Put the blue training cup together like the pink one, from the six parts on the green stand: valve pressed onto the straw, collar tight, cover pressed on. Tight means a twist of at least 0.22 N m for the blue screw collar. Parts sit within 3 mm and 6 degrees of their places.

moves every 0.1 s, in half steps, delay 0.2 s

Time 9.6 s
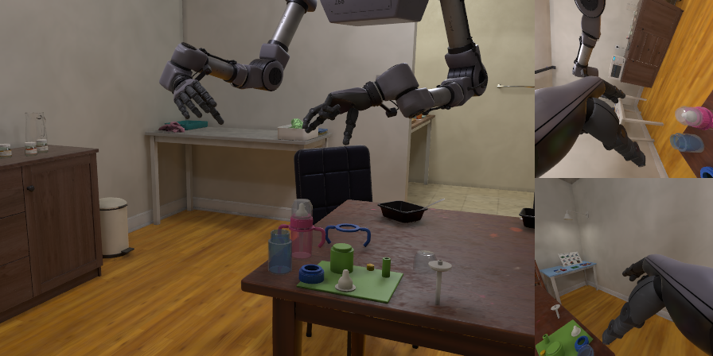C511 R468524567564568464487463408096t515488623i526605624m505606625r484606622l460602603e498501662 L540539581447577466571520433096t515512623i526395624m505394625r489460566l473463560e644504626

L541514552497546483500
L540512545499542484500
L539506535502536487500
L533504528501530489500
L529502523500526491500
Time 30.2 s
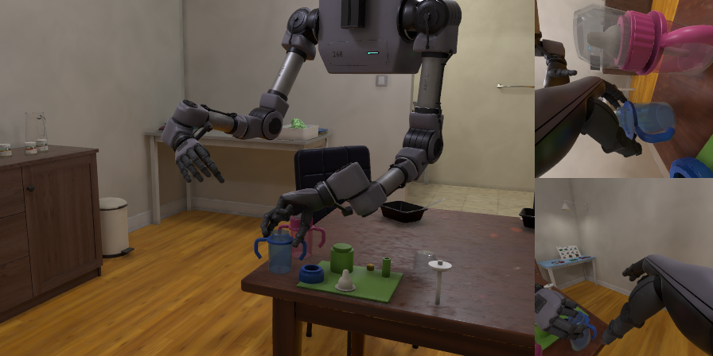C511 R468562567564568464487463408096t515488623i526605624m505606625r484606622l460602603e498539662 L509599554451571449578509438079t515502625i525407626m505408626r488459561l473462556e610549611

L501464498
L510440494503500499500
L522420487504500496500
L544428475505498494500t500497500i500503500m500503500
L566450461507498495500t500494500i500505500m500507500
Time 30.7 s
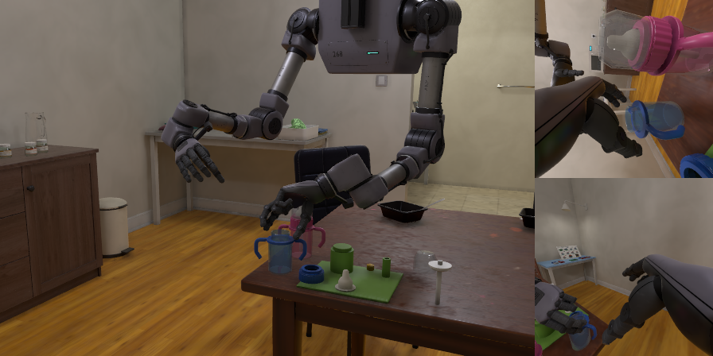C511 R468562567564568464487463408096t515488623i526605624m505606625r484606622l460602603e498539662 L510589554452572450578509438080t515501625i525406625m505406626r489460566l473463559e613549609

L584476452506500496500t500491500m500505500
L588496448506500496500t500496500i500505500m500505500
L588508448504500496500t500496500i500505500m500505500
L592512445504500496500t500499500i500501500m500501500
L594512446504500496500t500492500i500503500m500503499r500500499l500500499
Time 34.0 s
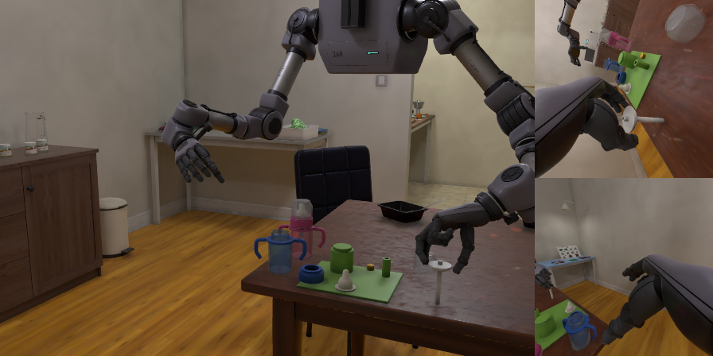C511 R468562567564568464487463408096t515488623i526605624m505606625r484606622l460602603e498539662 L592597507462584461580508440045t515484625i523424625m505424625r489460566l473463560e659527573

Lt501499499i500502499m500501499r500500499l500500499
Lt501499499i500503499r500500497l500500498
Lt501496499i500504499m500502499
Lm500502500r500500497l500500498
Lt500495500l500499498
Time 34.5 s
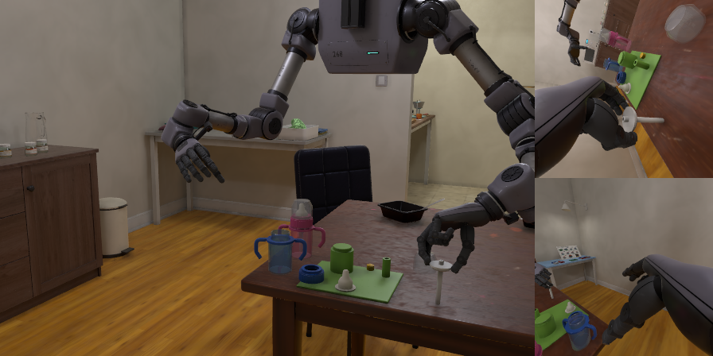C511 R468562567564568464487463408096t515488623i526605624m505606625r484606622l460602603e498539662 L592597507463584461580508440041t515483624i523425625m505428624r489460564l473463558e659527573

L500496500
L496480503
L488462507500502500500
L463450520500504500500
L438450534500504500500
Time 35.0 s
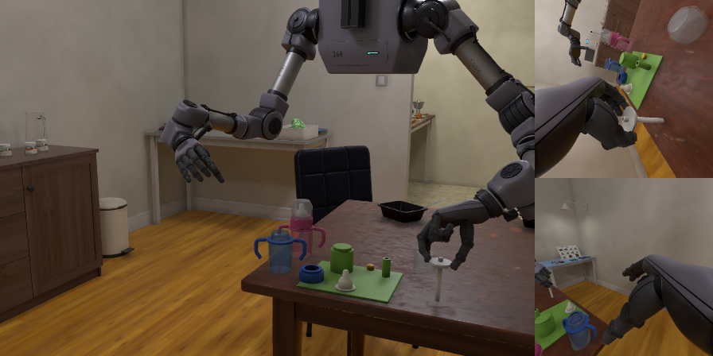C511 R468562567564568464487463408096t515488623i526605624m505606625r484606622l460602603e498539662 L591593508463584462580508440040t515482624i523425625m505430625r489460562l473462556e661525573

L420454545500504500500
L413456550500504500500
L412458548500504500500
L411458550502504501500
L411460550502506501500
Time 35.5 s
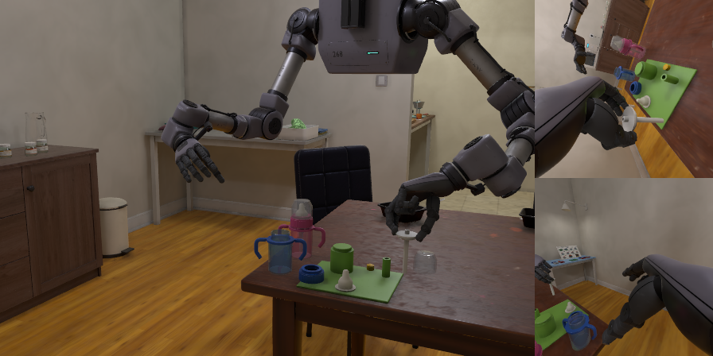C511 R469562567564568464487463408096t515488623i526605624m505606625r484606622l460602603e498539662 L571581519462585462578507437040t515482624i523425625m505430625r489460562l473462556e660527574

L410460551
L410460551500504500500
L413460550502506501500
L411458550502506501500
L411460550500504500500
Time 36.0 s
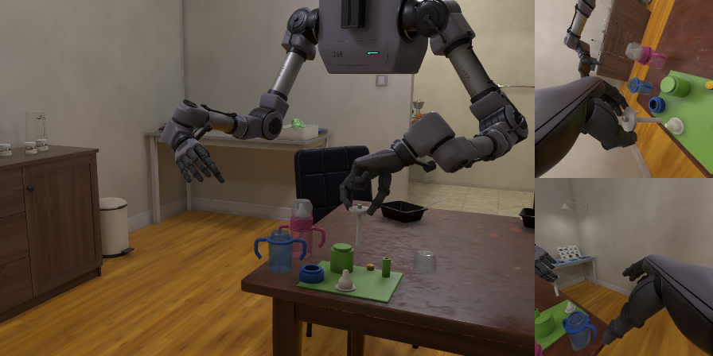C511 R469562567564568464487463408096t515488623i526605624m505606625r484606622l460602603e498539662 L547571532461585464575507434040t515482624i523425625m505430625r489460562l473462556e645536577

L413460550500504500500
L410460551502506501500
L410462551502506501500
L413472549500506500500
L417504546500506500500
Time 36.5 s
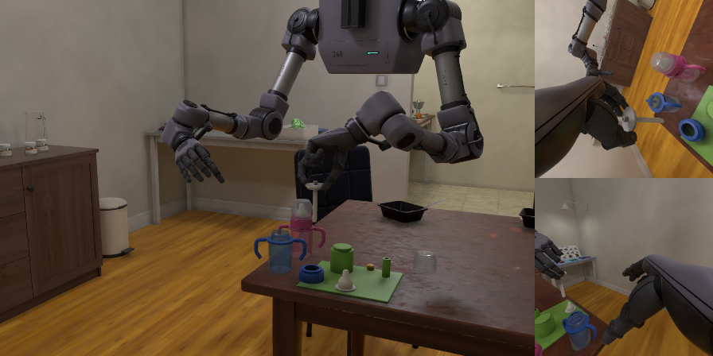C511 R468562567564568464487463408096t515488623i526605624m505606625r484606622l460602603e498539662 L524560545459585466572507431040t515482624i523425625m505430625r489460562l473462556e620545585

L429540541502506501500
L455570527502506501500
L480586513500504500500
L496588503
L502580501
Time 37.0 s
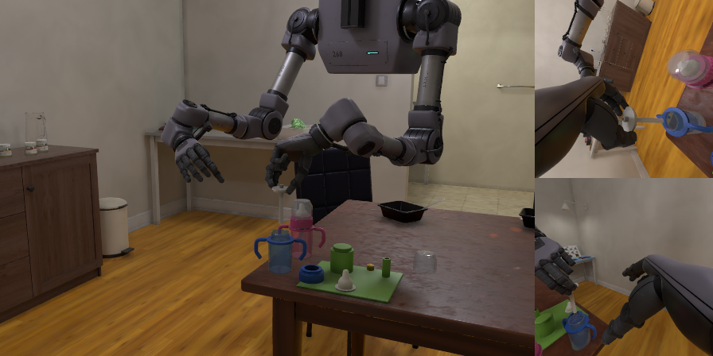C511 R468562567564568464487463408096t515488623i526605624m505606625r484606622l460602603e498539662 L509571554458585468569507428040t515482624i523425625m505430625r489460562l473462556e604548596

L502568501
L503552499
L500530500
L502512501
hold
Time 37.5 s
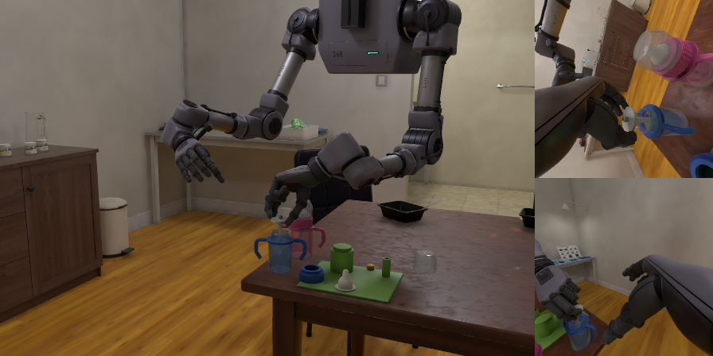C511 R468562567564568464487463408096t515488623i526605624m505606625r484606622l460602603e498539662 L509587554458585468569507428040t515482625i523425625m505430625r489460562l473462556e605548598

hold
hold
hold
hold
L499512497
L499524497
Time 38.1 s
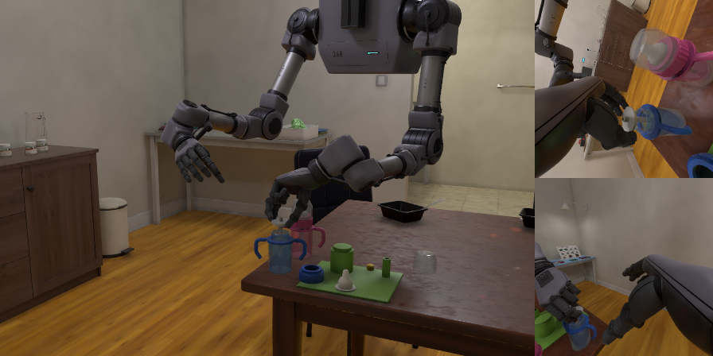C511 R468562567564568464487463408096t515488623i526605624m505606625r484606622l460602603e498539662 L509587554458585468569507428040t515482624i523425625m505430625r489460562l473462556e606548598

L500526500
L500520500
L500514500
hold
L500502500
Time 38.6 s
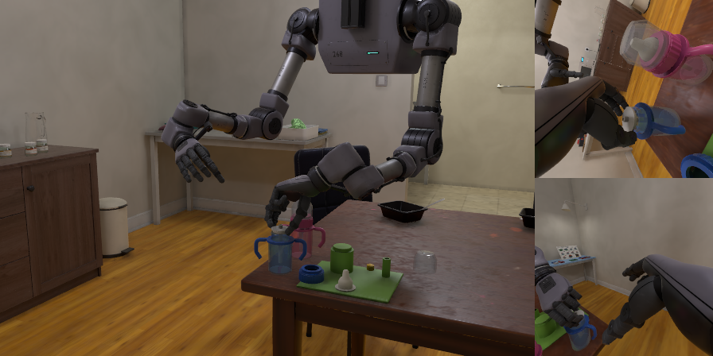C511 R468562567564568464487463408096t515488623i526605624m505606625r484606622l460602603e498539662 L509593554458585468569507428040t515482624i523425625m505430625r489460562l473462556e605548598

L500502500
hold
hold
L500500500500498500500t501497500i500503500
L500500500500494500500t500499500i500501500
Lt500501500i500499500
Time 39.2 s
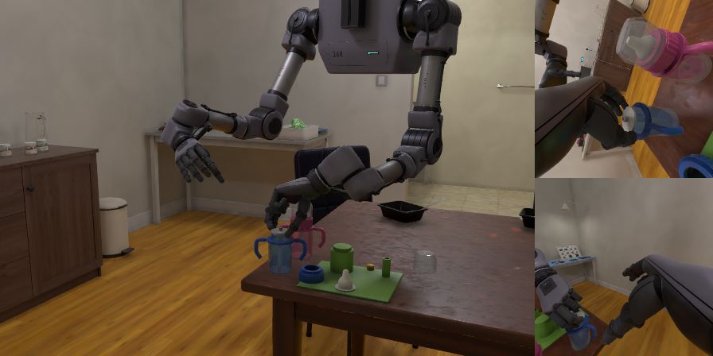C511 R468562567564568464487463408096t515488623i526605624m505606625r484606622l460602603e498539662 L509593554458585468569507428040t515482625i523425625m505430625r489460562l473462556e605548599

Lm500499500
Lt500501500i500499500m500498500
Lt500501500i500499500
Lt500503500i500497500m500496500
Lt500506500i501494500m500491500r500500501l500500501
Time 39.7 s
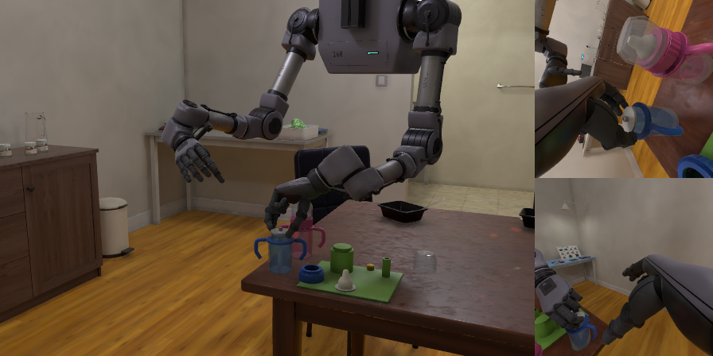C511 R468562567564568464487463408096t515488623i526605624m505606625r484606622l460602603e498539662 L509593554458585467571507430042t515483625i523423625m505428625r489460562l473462556e605548599

Lt500506500i501494500m500490501r500500502l500500502
Lr500500503l500501503
Lm500496500
L500496500500502500500r500500502
L503486499500510496500
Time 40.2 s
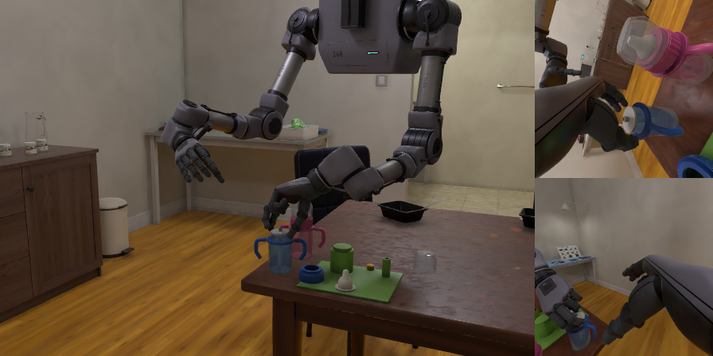C511 R468562567564568464487463408096t515488623i526605624m505606625r484606622l460602603e498539662 L509593554458585467571507430057t514490625i524417625m505418626r489460565l473462559e605548599

L505478498502520492500
L509476495504528488500
L515476496503532486500t501500500
L524476496503534486500
L532476498503532486500
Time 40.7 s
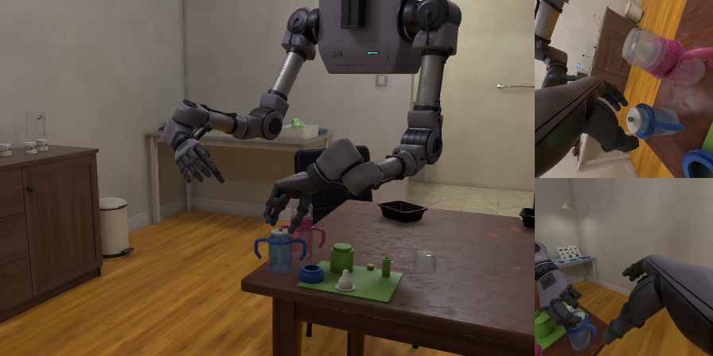C511 R468562567564568464487463408096t515488623i526605624m505606625r484606622l460602603e498539662 L510589554459588474559504419058t514490625i524417625m505417625r489460566l473463559e603547592

L539474497505532485500
L543472499504532487500t500497500i500503500m500502500
L543476499504530488500t500494500i499506500m500506500
L534482499503522490500t500491500i499509500m500509500
L519490498t500489500i499510500m500511500
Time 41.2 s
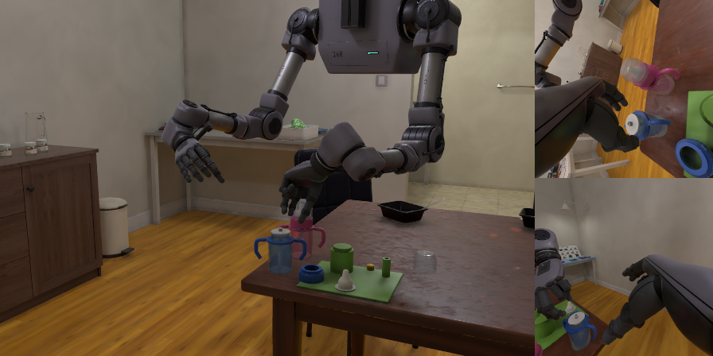C511 R468562567564568464487463408096t515488623i526605624m505606625r484606622l460602603e498539662 L520582554464593488534500406056t515489625i524418625m505417625r489460566l473463559e602545584

Lt500496500i500505500m500505500
Lt500497500i500504500m500504500
Li500501500m500501500
Lt500497499i500502500m500502500r500500498l500499499
Lt500498500r500501500l500500501
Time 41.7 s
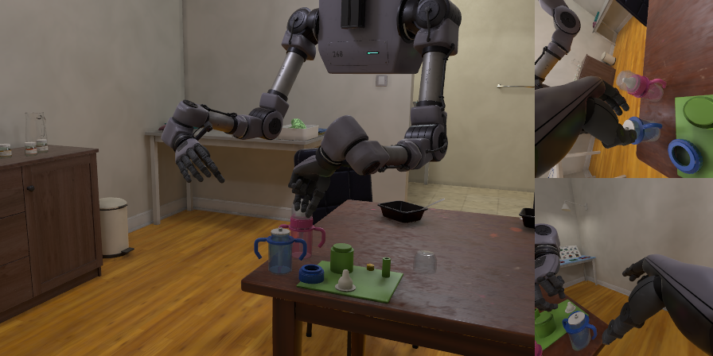C511 R468562567564568464487463408096t515488623i526605624m505606625r484606622l460602603e498539662 L524581554467594491527500404033t515478624i523429625m505429625r489460565l473462559e603544582

Lt500497500r500500499l500499500
Lt500501500r500500501l500500501 B500499499
L503500499t499500500 B501499498
L505500498 B501500496
L511500496500498500500t500499500 B500500494
L514500494500496500500 B500500493
L515502496500496500500 B501500491
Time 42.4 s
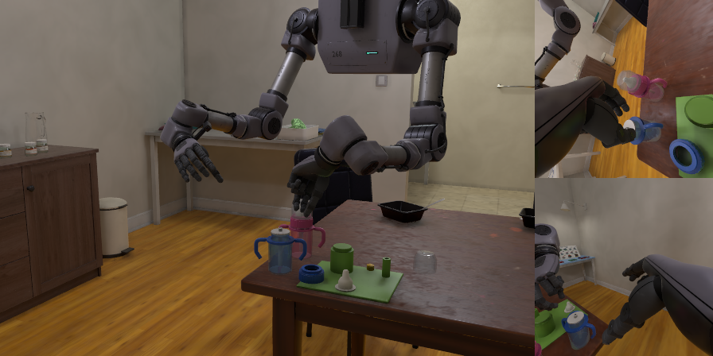C511 R467562568563568463486463408096t515488623i526605624m505606625r484606622l460602603e498539663 L523580554467594491527500404032t515477624i523430625m505430625r489460566l473462560e603544582

L514500493500496500500 B501500490
L518500491500496500500 B501500488
L519500491500494500500 B501500487
L522500490500494500500 B501500486
L524500491500494500500 B501499485
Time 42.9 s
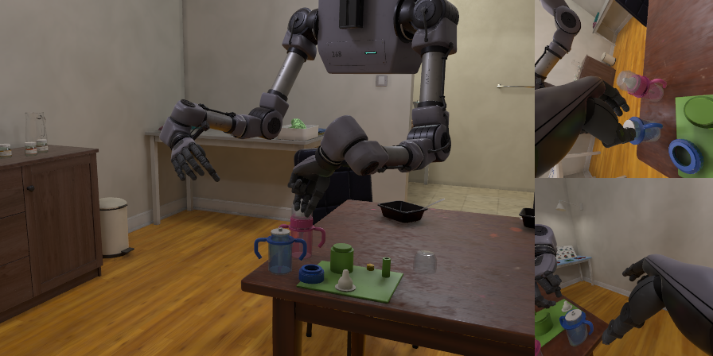C511 R464562573562568460482463409096t515488623i526605624m505606625r484606622l460602603e498539665 L524581554467594491527500404032t515477624i523430625m505430625r489460566l473462560e604544580

L525500491500494500500 B501499484
L528500490500494500500 B502500482
L529500488500492500500 B502500480
L531500486500492500500 B502500480
L532500488500492500500 B501499479
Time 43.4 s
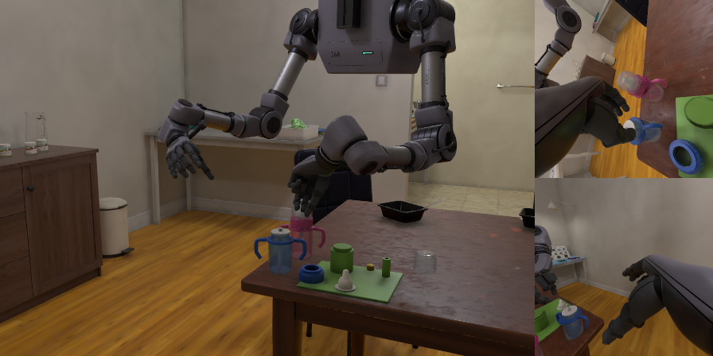C511 R458562579559568457477463410096t515488623i526605624m505606625r484606622l460602603e498539670 L523581554467594491527500404032t515477624i523430625m505430625r489460566l473462560e607544576

L534502486500492500500 B501499479
L535500484500490500500 B502500478
L534500485500490500500 B502500477
L536500484500490500500 B502500476
L539502486500490500500 B502499475
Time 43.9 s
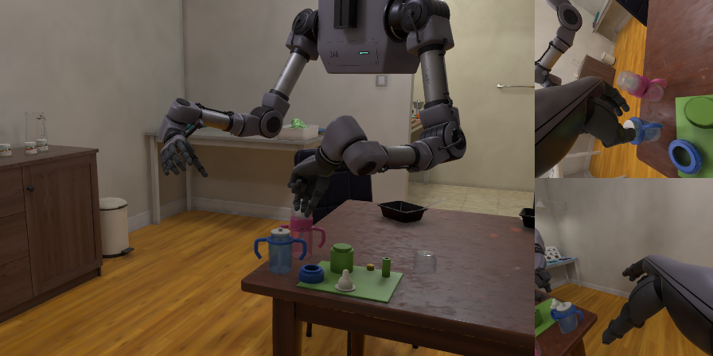C511 R452562589556568452470463412096t515488623i526605624m505606625r484606622l460602603e499539676 L523581554467594491527500404032t515477624i523430625m505430625r489460566l473462560e611543570

L539500485500490500500 B502499475
L539498484500492500500 B502500475
L538500486500492500500 B502500475
L540502483500490500500 B502500474
L537500484500490500500 B502499475
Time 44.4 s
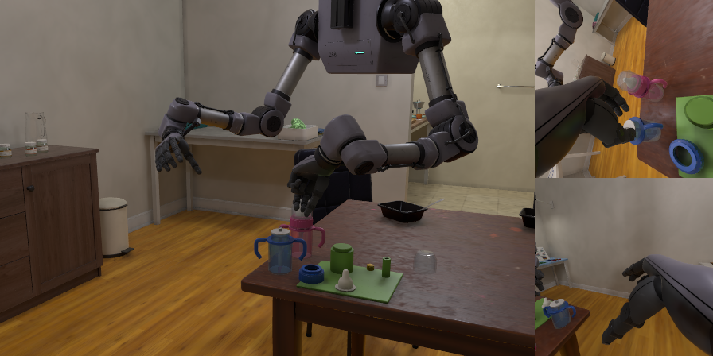C511 R445562600551568447462463415096t515488623i526605624m505606625r484606622l460602603e500539683 L523581554467594491526500404032t515477624i523430625m505430625r489460566l473462560e615538562

L539500484500490500500 B502499475
L539500483500490500500 B502499475
L540500485500490500500 B502500474
L538500486500490500500 B502500475
L538500483500490500500 B502500475
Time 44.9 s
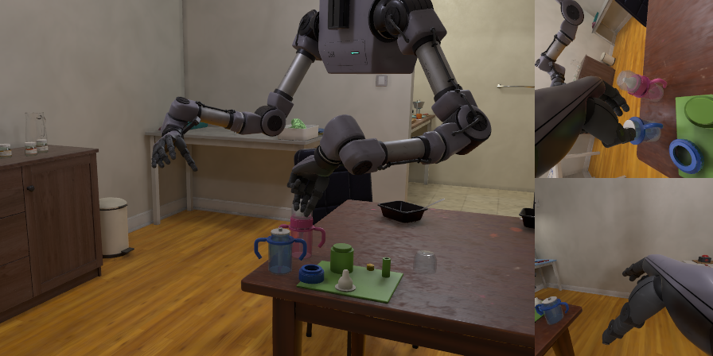C511 R440562613546568443454463419096t515488623i526605624m505606625r484606622l460602603e502539689 L523581554467594491526500404032t515477624i523430625m505430625r489460566l473462560e617532553

L535500484500490500500 B502499477
L535502486500492500500 B502499477
L534502487500492500500 B502500478
L534500486500492502500 B501500478
L532498486500492502500 B501500479
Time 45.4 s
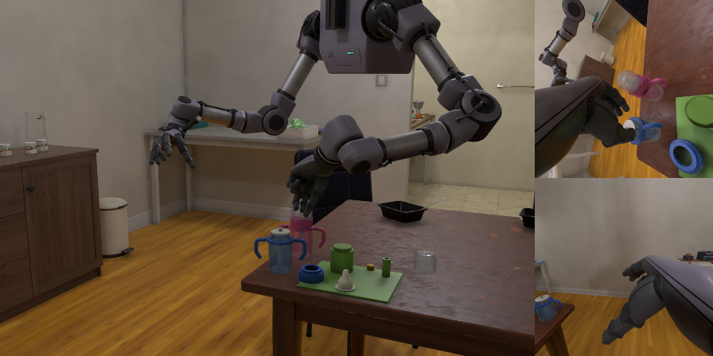C511 R436562625541568439447463424096t515488623i526605624m505606625r484606622l460602603e505539696 L523581554467594491526500403032t515477624i523430625m505430625r489460566l473462560e618522544

L532500487500492500500 B502499480
L528500489500492500500 B502499481
L525500489500492500500 B502500482
L525500490500494500500 B501500483
L525500488500494500500 B501500485
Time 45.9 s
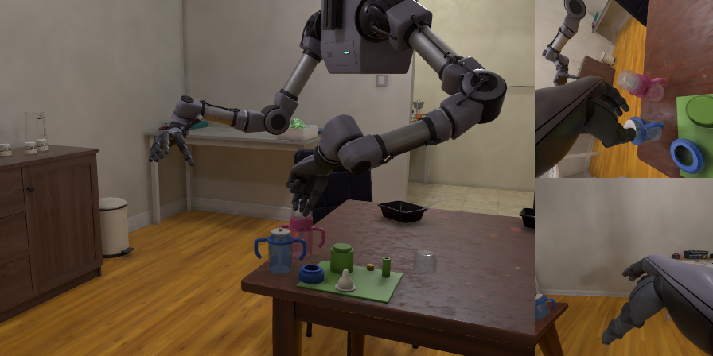C511 R433562635536568436442463428096t515488623i526605624m505606625r484606622l460602603e507539700 L523581554467594491526500404032t515477624i523430625m505430625r489460566l473462560e616511535

L523500490 B501500486
L519502492500496500500 B501500487
L517500492500496500500 B501499488
L515500494500496500500 B501499489
L514500496500496500500 B501500491
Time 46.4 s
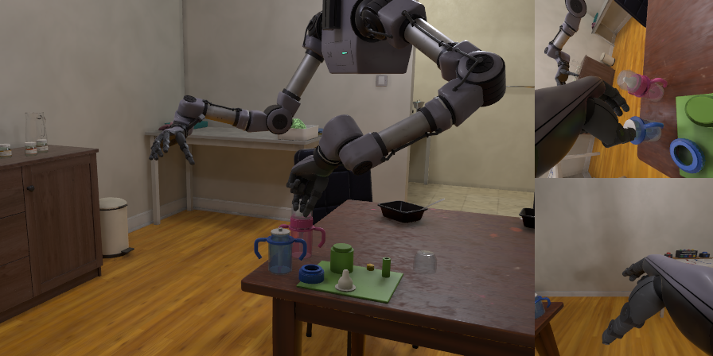C511 R432562642533568434438463431096t515488623i526605624m505606625r484606622l460602603e509539704 L523581554467594491526500403032t515477624i523430625m505430625r489460566l473462560e613502528

L511500494500496500500 B500500493
L509500495 B500500495
L506500497 B500500496
L504500499 B501500497
hold
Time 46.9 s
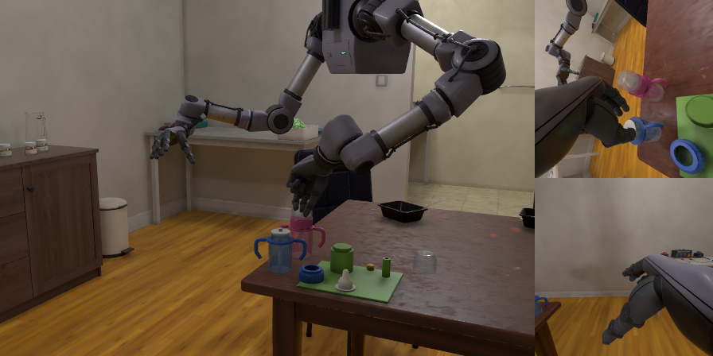C511 R431562645531568433436463432096t515488623i526605624m505606625r484606622l460602603e510539705 L523581554467594491526500403032t515477624i523430625m505430625r489460566l473462560e610497525

hold
hold
L520506499499512496500
L540514498497524492500
L554520496496532490500
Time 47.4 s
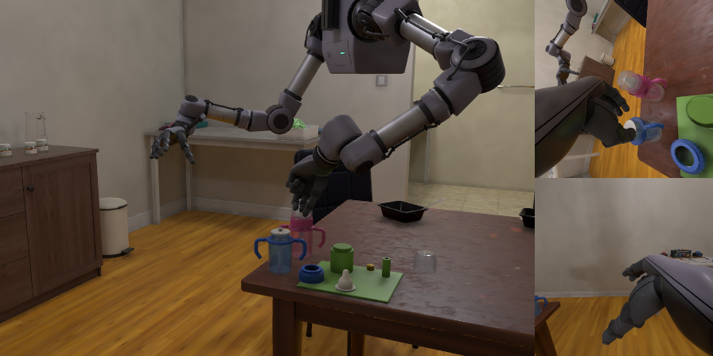C511 R431562646531568433436463432096t515488623i526605624m505606625r484606622l460602603e510539705 L524581554467594492523499403032t515477624i523430625m505430625r489460566l473462560e610496525

L556520497496534488500
L556520497498536488500
L558522497496536488500
L560522497496536488500
L560520497496536486500
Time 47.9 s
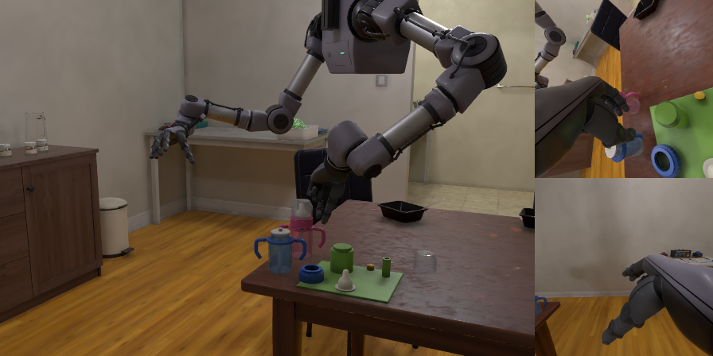C511 R431562645531568433436463432096t515488623i526605624m505606625r484606622l460602603e510539705 L539586554474597498492495400032t515477624i523430625m505430625r489460566l473462560e610495524

L558522497496536486500
L558524497496536486500
L556528497498536488500
L550530496498534488500
L544534499496534486500
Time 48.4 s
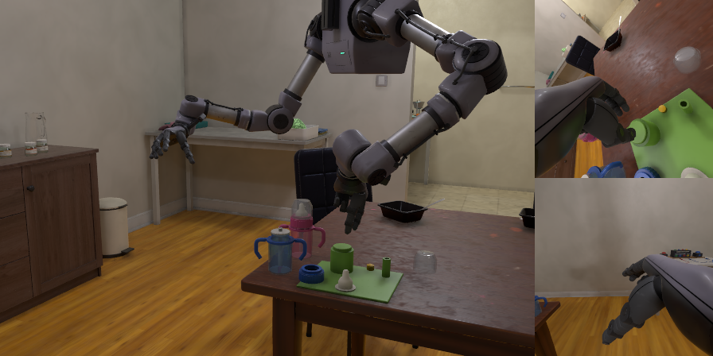C511 R431562645531568433436463432096t515488623i526605624m505606625r484606622l460602603e510539705 L554593553484599501459495409032t515477624i523430625m505430625r489460566l473462560e612499527

L536536498494536487500
L528540500496536488500
L520544499496536488500
L512544500496534488500
L504540501496530488500
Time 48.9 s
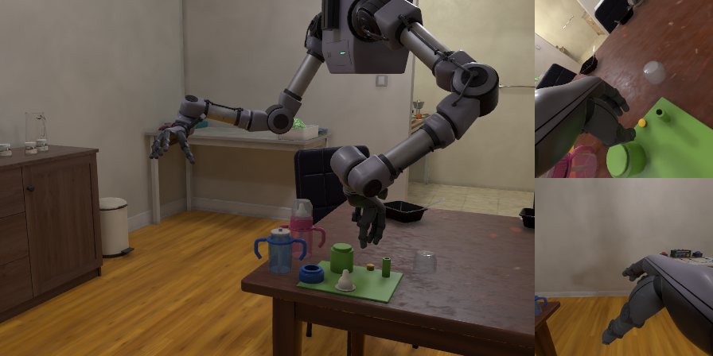C511 R431562645531568433436463432096t515488623i526605624m505606625r484606622l460602603e510539705 L564603552495600502432498427032t515477624i523430625m505430625r489460566l473462560e612513537

L500524500497518492500
L498510500
hold
hold
hold
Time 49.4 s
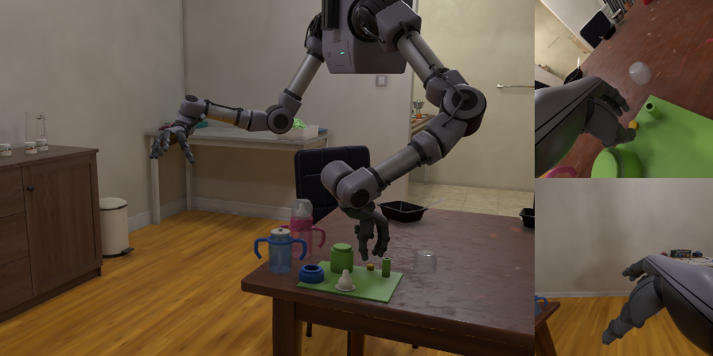C511 R431562645531568433436463432096t515488623i526605624m505606625r484606622l460602603e510539705 L565608552500600500422500437032t515477624i523430625m505430625r489460566l473462560e610521543

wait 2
L498512502
L498526502
L500530502
L500526502t500498500i500501500m500501500
L500516500498500502500t500495500i500505500m500504500
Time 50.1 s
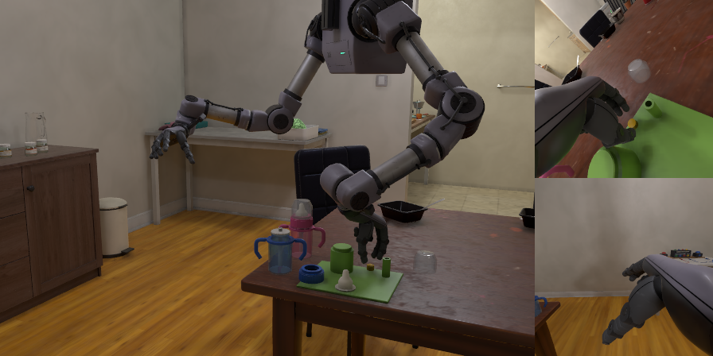C511 R431562646531568433436463432096t515488623i526605624m505606625r484606622l460602603e510539705 L565612553500600500423500437032t515477624i523430625m505430625r489460566l473462560e609524546

L500508500m500504500
Lt500495500i500505500m500504500
L500502500t500496500i500505500m500504500
Lt500496500i500505500m500504500
L500500500t500496500i500505500m500505500
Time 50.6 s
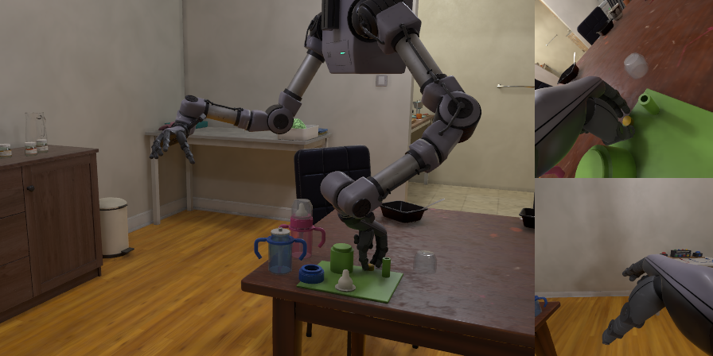C511 R431562645531568433436463432096t515488623i526605624m505606625r484606622l460602603e510539705 L565615553499600500423499437021t515471624i522436625m505434625r489460566l473462560e608525547

Lt500496500i500505500m500505500
Lt500501500i500501500m500505500
Lm500505500
Lm500505500
L500496500t500492498i500505499m500501499
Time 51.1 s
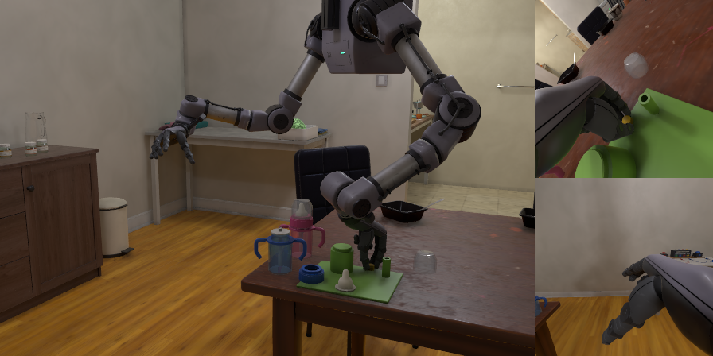C511 R431562645531568433436463432096t515488623i526605624m505606625r484606622l460602603e510539705 L565615553499600500423499437014t515469625i522440626m505441625r489460566l473462560e608525547

L500480500500496500500t501480494i499510497m500505497r500500498l500500498
L498458500500492500500t502478493i499511497m500506496r500500497
L493438497500480500500t503476491i499513495m500510495l500500497
L486428498500470500500t504474490i499516494m500512494r500500497
L472426500502464498500t505470487i499518492m500513493r500500497l500500498
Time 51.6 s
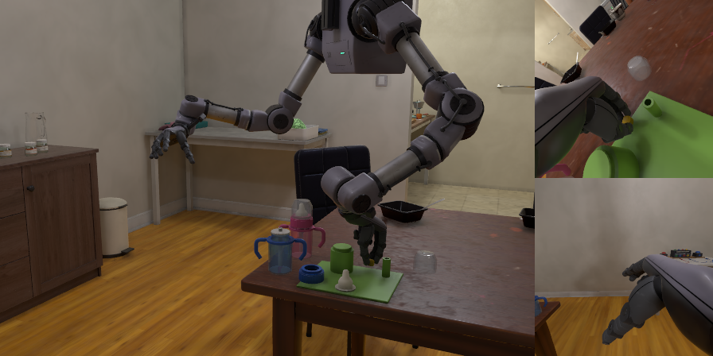C511 R431562646531568433436463432096t515488623i526605624m505606625r484606622l460602603e510539705 L564609553499600499425499433010t514466624i522440626m505443625r489460564l473462558e610519542

L458432503502462500500t505467484i498520491m500515492l500500498
L443448501500462500500t506463481i498522490m500516491r500500497l500500498
L431458501500462500500t506462480i498523490m500517490l500500498
L415468501502462500500r500499497l500499498
L407474502502462502500t507463480i498523489l500499498
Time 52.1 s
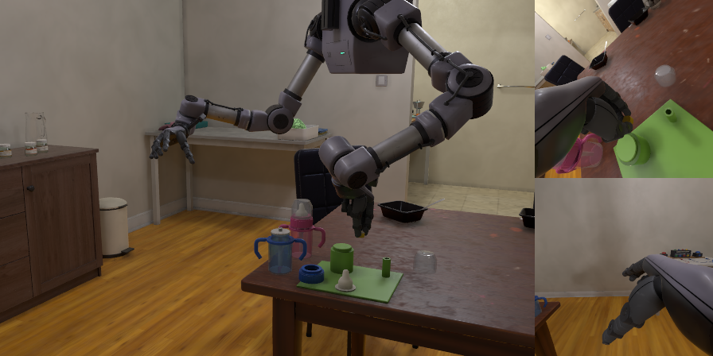C511 R431562645531568433436463432096t515488623i526605624m505606625r484606622l460602603e510539705 L552591553500600499454499411008t514465624i522441626m505443625r489460559l473462554e607510532

L403476503500462502500t507467483i498521490m500516491r500499498l500499498
L403478503500462500500t507463481i498523489m500517490r500499499l500499498
L401478501500464500500t506466483i498522490m500516491r500499499
L401480501500466500500t505473488i499518492m500512493r500499499l500499499
L405484503498466500500t505472487i498519492m500513493r500499499l500499499
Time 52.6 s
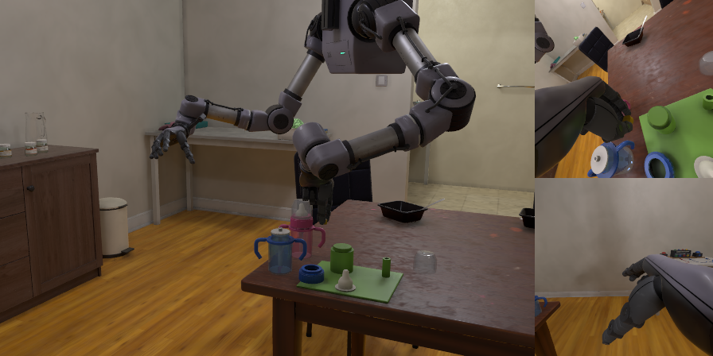C511 R431562645531568433436463432096t515488623i526605624m505606625r484606622l460602603e510539705 L530585554501600500484500401008t514465624i522440626m505443625r488458557l472461552e595521535

L419494503498466502500t506468485i498521491m500514492
L441506501498468502500t506465482i498523490m500516491
L470518501500474500500t506463480i498524489m500517490
L490514500500484500500t506463481
L498506500t506466483i498523490m500516491
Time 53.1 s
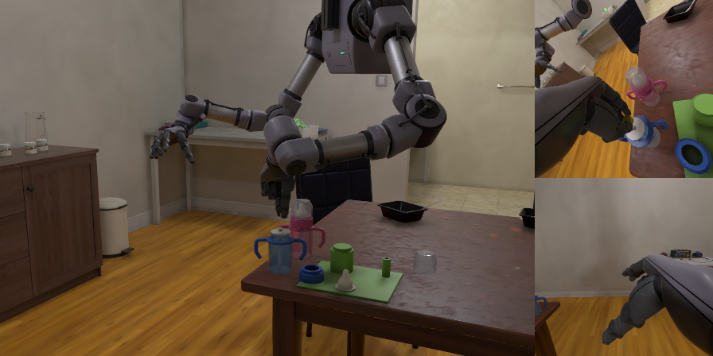C511 R431562645531568433436463432096t515488623i526605624m505606625r484606622l460602603e510539705 L509583554501600500514500401008t515465624i522440626m505444624r488457555l472460550e585528540

Lt505474489i498519493m500512494r500499500
Li498518492
L500500500t504474489
Lm500511494
hold
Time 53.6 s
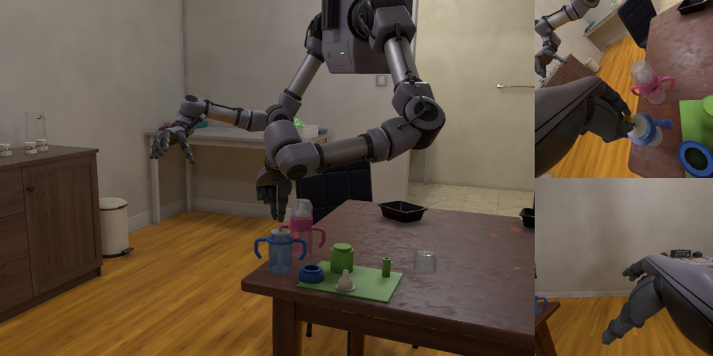C511 R431562645531568433436463432096t515488623i526605624m505606625r484606622l460602603e510539705 L508585554501600500518500402008t515465624i522440626m505444624r488456555l472460550e585528540

hold
L502508498
L501516496502500500500
L502520498
L500516500
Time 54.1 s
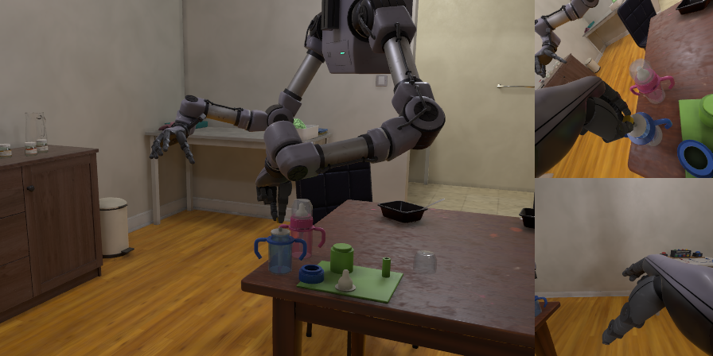C511 R431562645531568433436463432096t515488623i526605624m505606625r484606622l460602603e510539705 L509586554501600501518500402008t515466624i522440625m505444624r488456555l472460550e585528541

L498510500
L498504498
L500502498
L502502498
L504504499
